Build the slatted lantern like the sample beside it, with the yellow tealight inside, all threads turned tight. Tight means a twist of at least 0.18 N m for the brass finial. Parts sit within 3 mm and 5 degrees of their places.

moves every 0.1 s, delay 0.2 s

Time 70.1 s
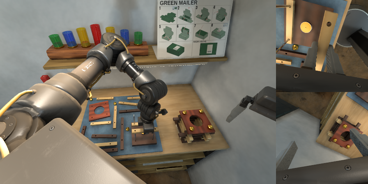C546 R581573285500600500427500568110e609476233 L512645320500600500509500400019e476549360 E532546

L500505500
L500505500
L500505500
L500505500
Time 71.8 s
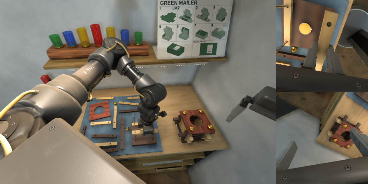C546 R581573285500600500427500568110e609476233 L512649321500600500509500400019e476553360 E532546

hold
hold
hold
L500506500
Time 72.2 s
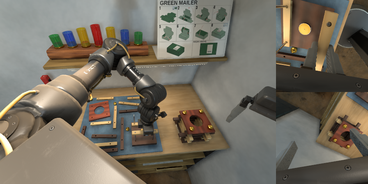C546 R581573285500600500427500568110e609476233 L512650320500600500508500400019e476553360 E532546

L500513500
L500523500
L500533500
L499539500
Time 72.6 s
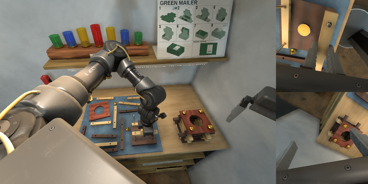C546 R581573285500600500427500568110e609476233 L513654321500600500508500400019e476556360 E532546

L500540500
L500535500
L500529499
L500519499
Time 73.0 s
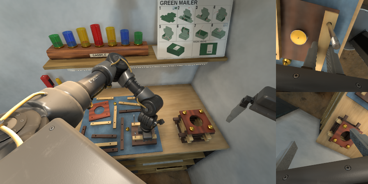C546 R581573285500600500427500568110e609476233 L513670320500600500508500400019e475568358 E532546

L500512499500500500510
L500505500500500500509
hold
hold
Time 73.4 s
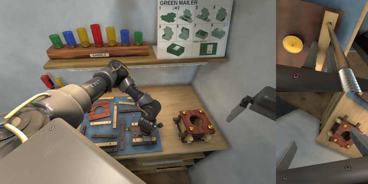C546 R581573285500600500427500568110e609476233 L512678320500600500508500400020e475576356 E532546

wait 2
L500492500e502491502
L499482500
L493470499
L485464499
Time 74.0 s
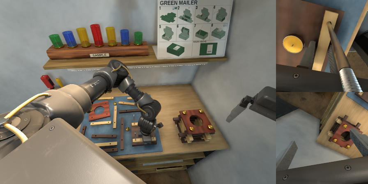C546 R581573285500600500427500568110e609476233 L512676320500600500508500400028e475575357 E532546

L470475499
L456492499
L448504499
L448507499
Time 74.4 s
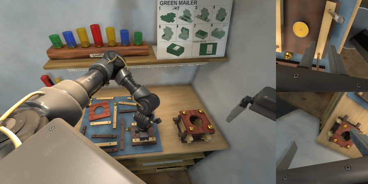C546 R581573285500600500427500568110e609476233 L506664320500600500508500400028e470566360 E532546

L449508498e452507502
L450508496e449507500
L451509490e446515494
L452510485e444520489
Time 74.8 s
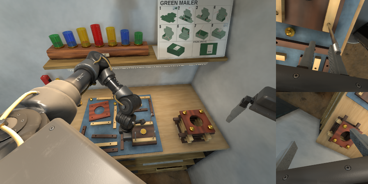C546 R581573285500600500427500568110e610476233 L485667319500600500508500400028e451568362 E532546

L455510479500499500500
L460510475
L472508477
L482505483
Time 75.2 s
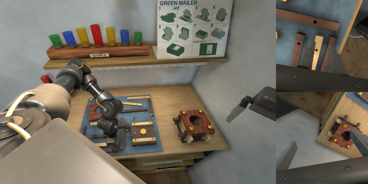C546 R581573285500600500427500568110e609476233 L465671314500600500509500400028e428576358 E532546

L492502491
hold
hold
hold
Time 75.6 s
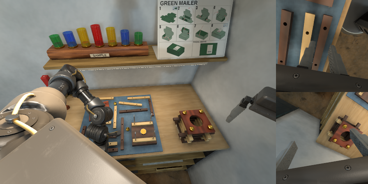C546 R581573285500600500427500568110e609476233 L456673307500600500509500400028e420580354 E532546

hold
L497504500
L494509499
L489514499
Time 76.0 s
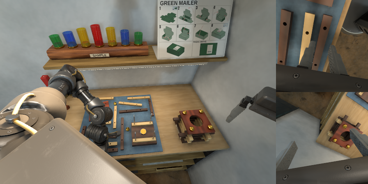C546 R581573285500600500427500568110e609476233 L456673306500600500509500400028e420580354 E532546

L487516499
L490517499
L496516500
L500513500
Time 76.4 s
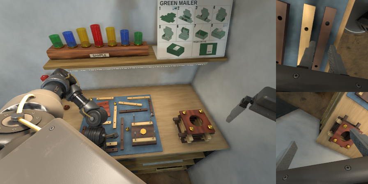C546 R581573285500600500427500568110e609476233 L451679306500600500509500400028e412583350 E532546

L501509500
L501505500
hold
hold
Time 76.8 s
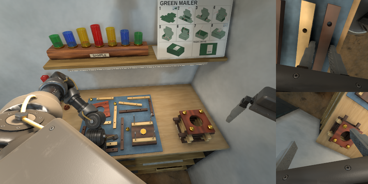C546 R581573285500600500427500568110e609476233 L451685306500600500509500400028e409585347 E532546

L500499500500500500483
hold
hold
hold
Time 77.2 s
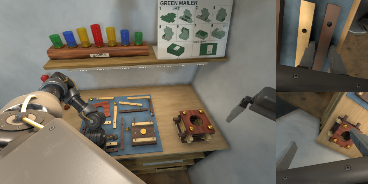C546 R581573285500600500427500568110e609476233 L451685306500600500509500400028e409586347 E532546

hold
hold
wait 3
L500490500
L501479501500498500500
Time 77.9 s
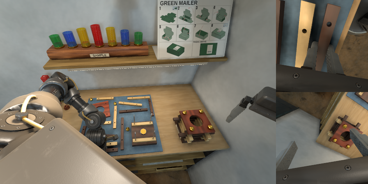C546 R581573285500600500427500568110e609476233 L451685306500600500509500400019e409586347 E532546

L507474506500492500500e515484514
L513475510500486500500
L518478514500482501500
L519481515500481501500
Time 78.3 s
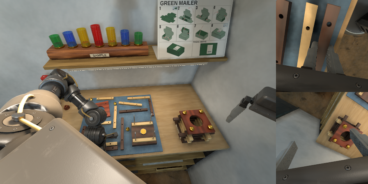C546 R581573285500600500427500568110e610476233 L452677307501600500514500401019e412582350 E532546

L519483515500480501500
L518483515500480500500
L518483515500480500500
L518483515500479500500
